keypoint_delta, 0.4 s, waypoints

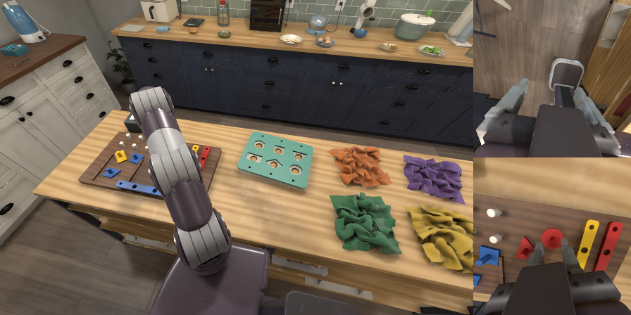R -300 660 608, -1 99 14, 99 -1 12, 36. L -415 565 -226, 0 100 0, 21 0 98, 94. Base. Head -78 51. Camera 752, 0 78 62, 100 0 0

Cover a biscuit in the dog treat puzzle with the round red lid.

R500537499499500501499501500 L500500500 B500500500
